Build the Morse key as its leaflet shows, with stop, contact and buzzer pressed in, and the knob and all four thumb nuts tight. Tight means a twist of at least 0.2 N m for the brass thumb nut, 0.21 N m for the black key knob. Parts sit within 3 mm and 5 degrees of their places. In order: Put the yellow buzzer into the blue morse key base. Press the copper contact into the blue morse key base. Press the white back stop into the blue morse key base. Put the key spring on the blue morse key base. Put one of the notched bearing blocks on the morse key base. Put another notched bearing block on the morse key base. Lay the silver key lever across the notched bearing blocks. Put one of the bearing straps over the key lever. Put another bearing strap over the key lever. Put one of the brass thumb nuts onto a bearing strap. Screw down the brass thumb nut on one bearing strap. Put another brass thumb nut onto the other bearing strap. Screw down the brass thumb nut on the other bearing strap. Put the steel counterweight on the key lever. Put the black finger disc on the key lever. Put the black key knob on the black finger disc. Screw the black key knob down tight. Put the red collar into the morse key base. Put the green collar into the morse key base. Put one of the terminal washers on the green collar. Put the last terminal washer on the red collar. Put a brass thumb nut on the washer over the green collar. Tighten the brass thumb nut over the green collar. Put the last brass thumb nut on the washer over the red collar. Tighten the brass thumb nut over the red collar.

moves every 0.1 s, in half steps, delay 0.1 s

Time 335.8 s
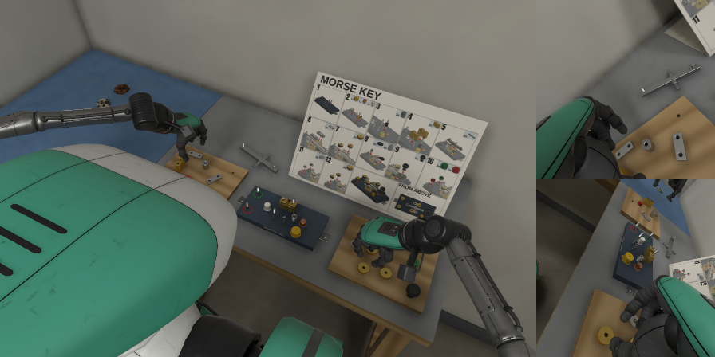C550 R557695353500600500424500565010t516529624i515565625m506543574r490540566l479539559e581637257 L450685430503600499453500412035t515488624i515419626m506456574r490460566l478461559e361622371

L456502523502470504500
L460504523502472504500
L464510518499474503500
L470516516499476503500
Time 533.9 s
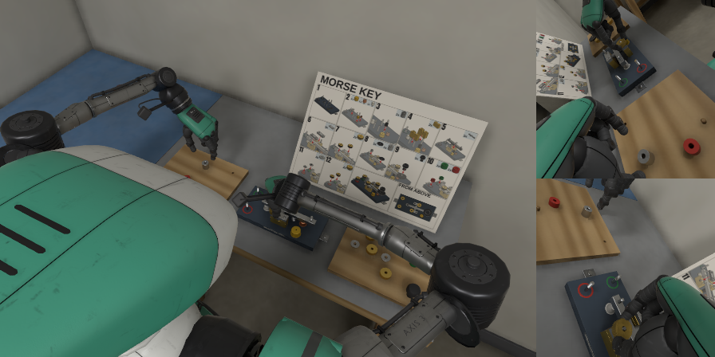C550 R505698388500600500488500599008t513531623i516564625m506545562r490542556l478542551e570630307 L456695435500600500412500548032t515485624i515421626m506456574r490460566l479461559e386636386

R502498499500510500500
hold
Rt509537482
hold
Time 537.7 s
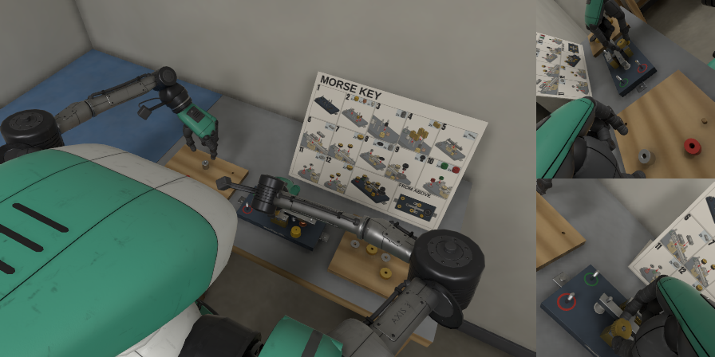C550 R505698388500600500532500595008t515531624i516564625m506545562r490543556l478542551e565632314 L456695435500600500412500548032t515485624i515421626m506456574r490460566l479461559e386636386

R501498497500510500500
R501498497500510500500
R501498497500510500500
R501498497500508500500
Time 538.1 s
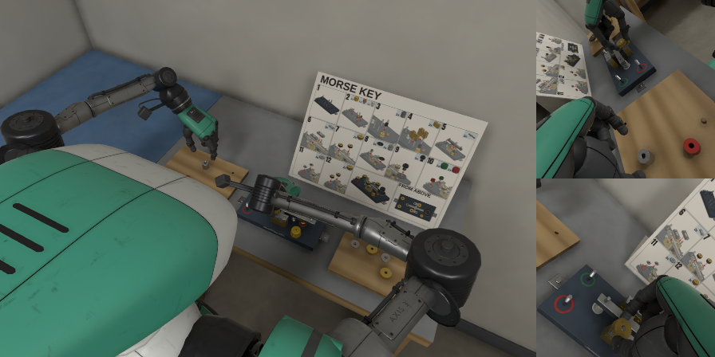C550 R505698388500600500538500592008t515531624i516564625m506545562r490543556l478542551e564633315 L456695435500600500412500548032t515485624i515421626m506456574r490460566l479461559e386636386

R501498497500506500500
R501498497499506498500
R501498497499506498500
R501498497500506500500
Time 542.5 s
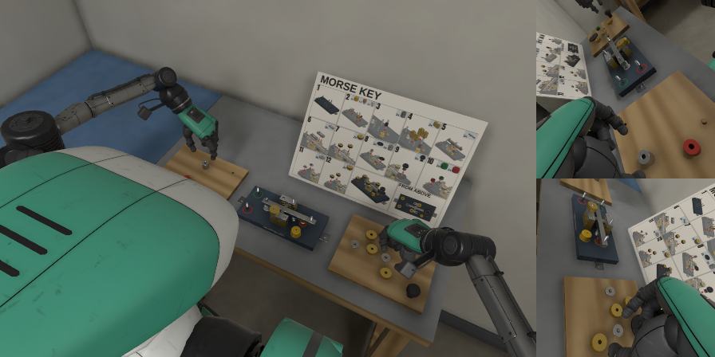C550 R569692350500600500459499591020t515522624i515572625m506543574r490540566l478539560e579631247 L456695435500600500412500548032t515485624i515421626m506456574r490460566l479461559e386636386

R502550499
R500540500
R500530500e503498510
R500522500
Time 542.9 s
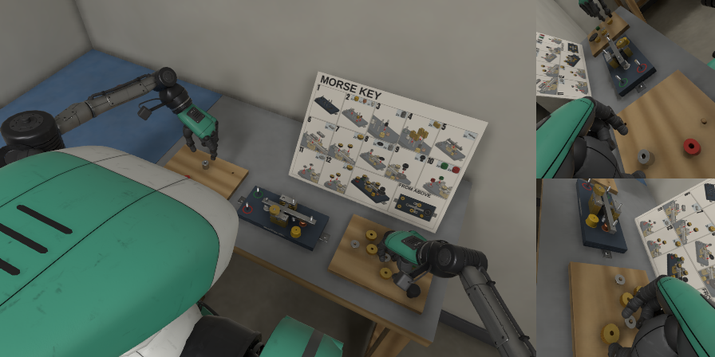C550 R570702350500600500459500591020t515522624i515572625m506543574r490540566l478539560e579632248 L456695435500600500412500548032t515485624i515421626m506456574r490460566l479461559e386636386

R500512500
R497514499
R498512501
R500510500
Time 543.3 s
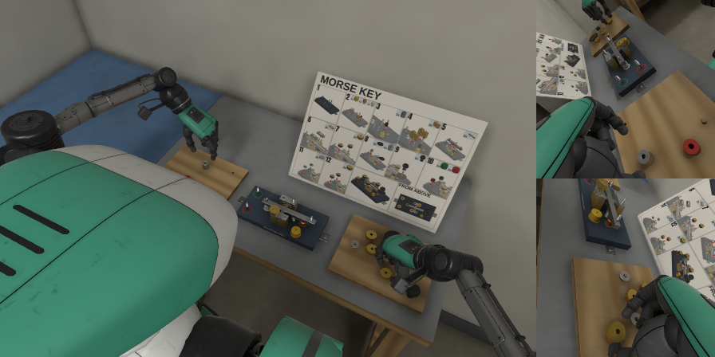C550 R569705350500600500459500591020t515522624i515572625m506543574r490540566l478539560e580632249 L456695435500600500412500548032t515485624i515421626m506456574r490460566l479461559e386636386

R500508500
R499506498
R499504498
hold
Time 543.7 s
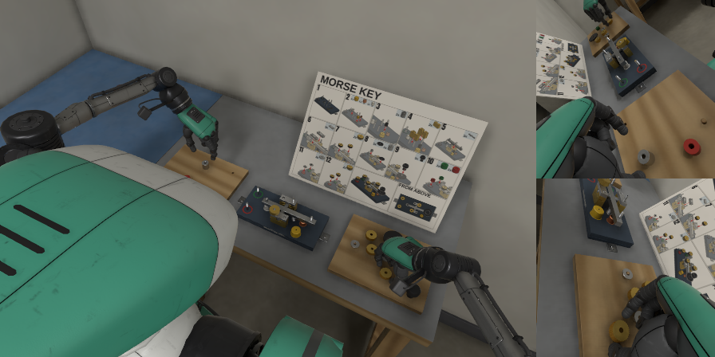C550 R569706350500600500459500591020t515522624i515572625m506543574r490540566l478539560e580632249 L456695435500600500412500548032t515485624i515421626m506456574r490460566l479461559e386636386

R500500500
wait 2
R500502500
R502504499
R501502497
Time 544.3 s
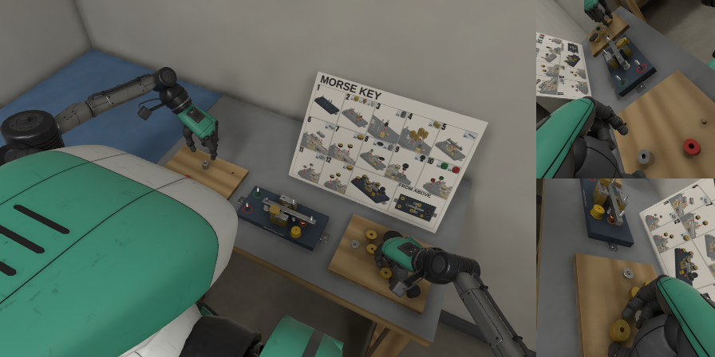C550 R570707350500600500459500591020t515522624i515572625m506543574r490540566l478539560e580632250 L456695435500600500412500548032t515485624i515420626m506456574r490460566l479461559e386636386

hold
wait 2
Rt500504500i500494500
Rt500510500i500489500
Rt500503500i500496500
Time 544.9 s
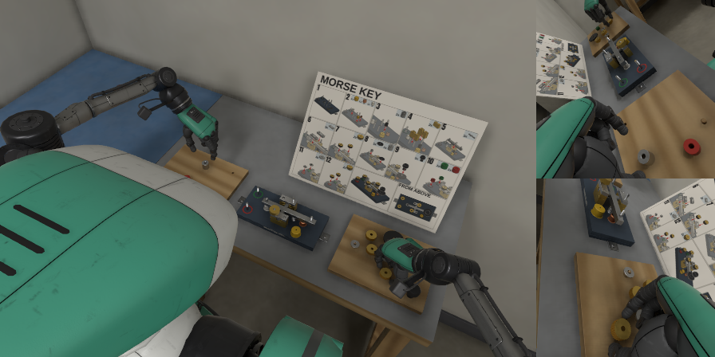C550 R570707350500600500459500591016t515524624i515569626m506543574r490540566l478539560e580632249 L456695435500600500412500548032t515485624i515421626m506456574r490460566l479461559e386636386

Rt501505499i501495498r500500499l501501499
Rt501509498i502491497m500500497r500500497l501500497
Rt501514496i502487496l501500497
Rt501513497m500500497r500500497l501500497
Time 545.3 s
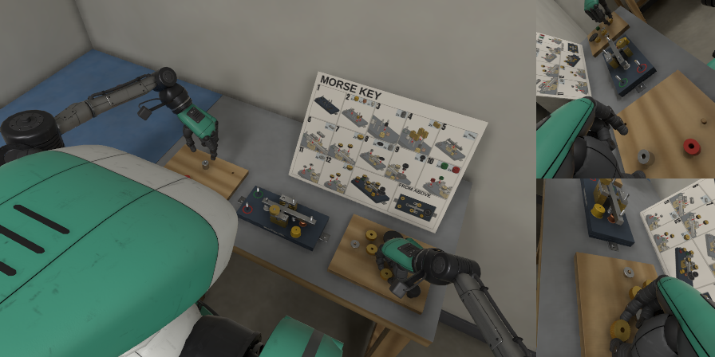C550 R570707350500600500459500591010t515528624i516564625m507543572r490540564l479539558e580632249 L456695435500600500412500548032t515485624i515421626m506456574r490460566l479461559e386636386

Rm500500497r500500497l501500497
Rm500500497
Rm500500497r500500497l500500498
Rm500500497l500500498
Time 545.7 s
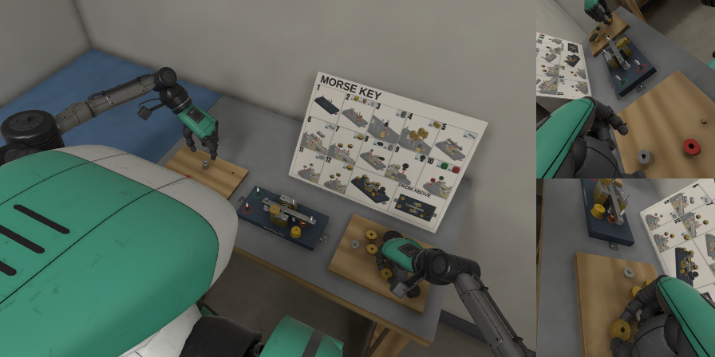C550 R570707350500600500459500591010t515529624i516564625m507543568r490540561l480539555e580632249 L456695435500600500412500548032t515485624i515421626m506456574r490460566l479461559e386636386

R500498500m500500497r500501497
R498494501m500500497l500501498
R498488501
R500484500t502513497m500501498r500501498
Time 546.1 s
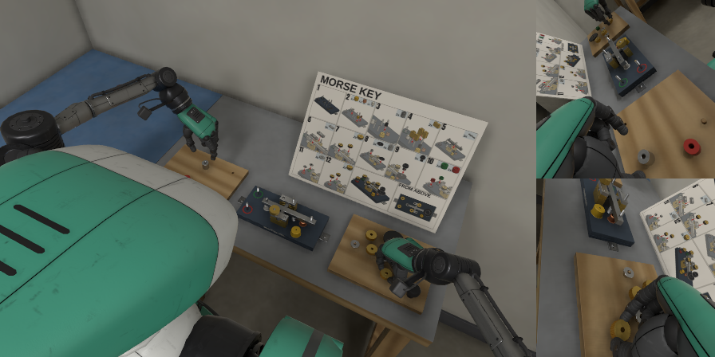C550 R569706350500600500459500591010t515529624i516564625m507544565r490541558l479540552e580632249 L456695435500600500412500548032t515485624i515421626m506456574r490460566l479461559e386636386

R500484500
R498486501m500501499r500501499l500501499
R500482500
R500472500
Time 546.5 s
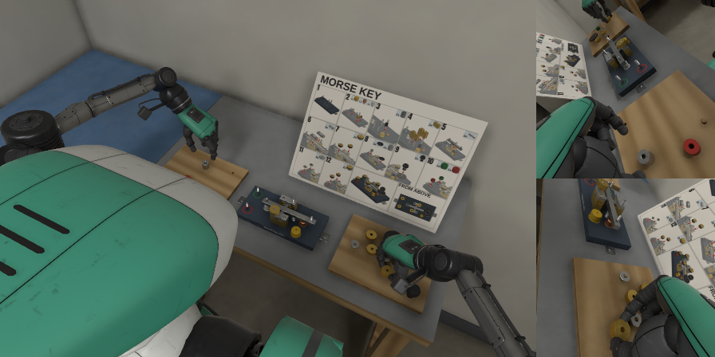C550 R569703350500600500459500591010t515529624i516564625m507545563r490542556l479541551e579632248 L456695435500600500412500548032t515485624i515421626m506456574r490460566l479461559e386636386

R498458501
R496446502
R485446515
R464454534
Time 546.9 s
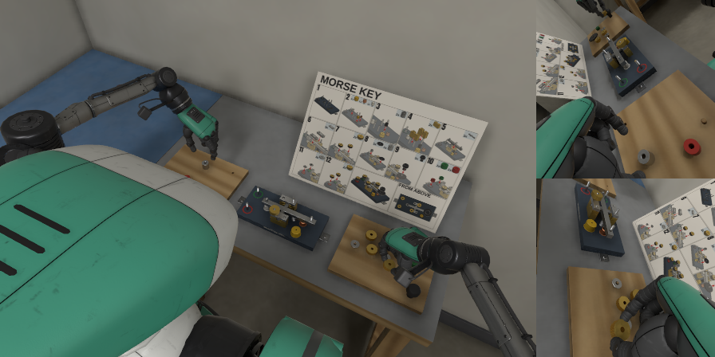C550 R569693351500600500459500591010t515529624i516564625m507545563r490542556l479541551e579630248 L456695435500600500412500548032t515485624i515421626m506456574r490460566l479461559e386636386

R446470553
R436488560e513490565
R432498564
R434498563
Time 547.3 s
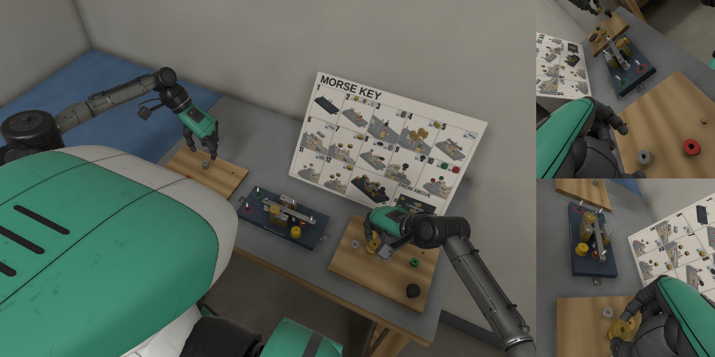C550 R557689362500600500459500591010t515529624i516564625m507545563r490542556l479541551e582629261 L456695435500600500412500548032t515485624i515421626m506456574r490460566l479461559e386636386

R432500560500500500500
R432500560
R432498560
R434500559
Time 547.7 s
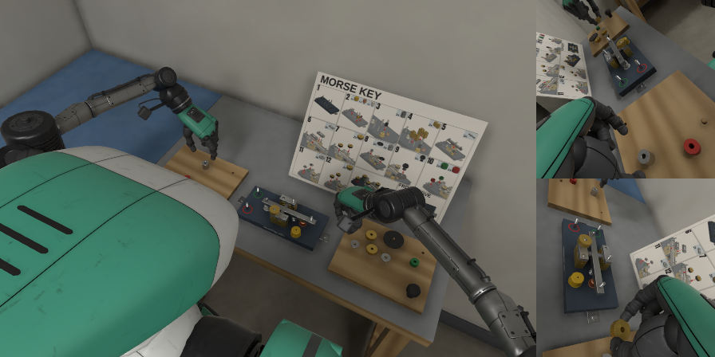C550 R542689375500600499459501591010t515529624i516564625m507545563r490542556l479541551e581628278 L456695435500600500412500548032t515485624i515421626m506456574r490460566l479461559e386636386

R435500558e483492576
R437500557
R442500553
R447506545
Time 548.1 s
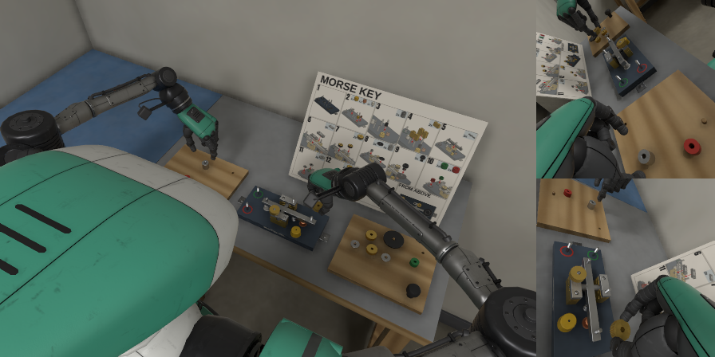C550 R528689388500600499459501591010t515529624i516564625m507545563r490542556l479541551e577627294 L456695435500600500412500548032t515485624i515421626m506456574r490460566l479461559e386636386

R458510537
R468514525e483500536
R477512516
R485506510
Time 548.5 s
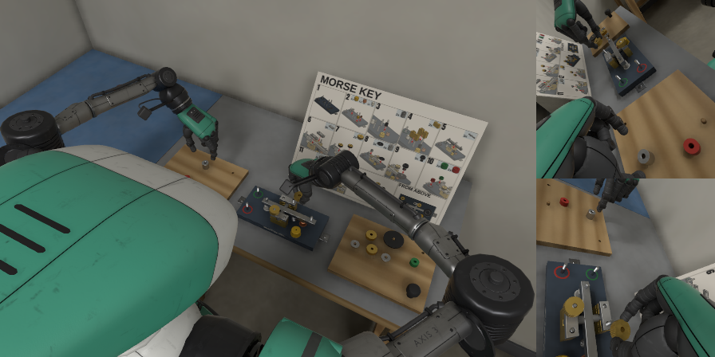C550 R519691395500600499459501591010t515529624i516564625m507545563r490542556l479541551e573628303 L456695435500600500412500548032t515485624i515420626m506456574r490460566l479461559e386636386

R491502505
hold
hold
hold
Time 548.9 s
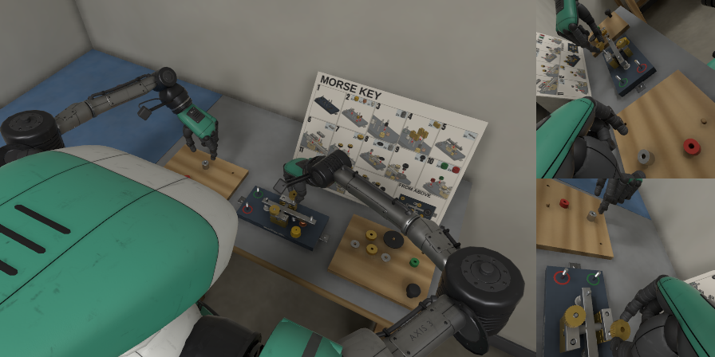C550 R518692396500600500459500591010t515529624i516564625m507545563r490542556l479541551e572628304 L456695435500600500412500548032t515485624i515421626m506456574r490460566l479461559e386636386

R500500500499500498500
R498500501497500495500
R497500504497500495500
R498502501
R500504500
